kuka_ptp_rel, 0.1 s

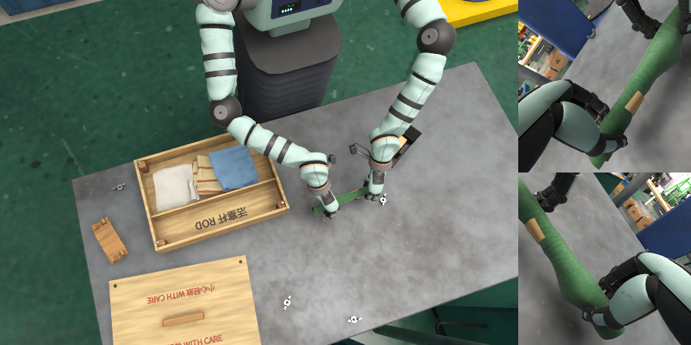R joints 56 24 -52 67 53 -66 54, 609 -80 903, 0 0 -100, 97 26 0, 18, tips 14 19 105, 18 51 106, 3 48 106. L joints 94 25 -123 68 69 -28 88, 600 62 903, 0 0 -100, -96 27 0, 19, tips 15 -20 105, 17 -53 105, 4 -49 107. Torso joints 336. Base. Camera 798 -375 2091, -29 11 -95, 31 95 1

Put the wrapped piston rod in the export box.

R: PTP_REL {A1 -0.07, A2 0.56, A3 0.26, A4 1.38, A5 0.37, A6 -1.12, A7 0.65}
R: GRIP(3.0)
L: PTP_REL {A1 0.64, A2 0.58, A3 0.18, A4 1.15, A5 -0.08, A6 -0.51, A7 0.47}
L: GRIP(4.2)
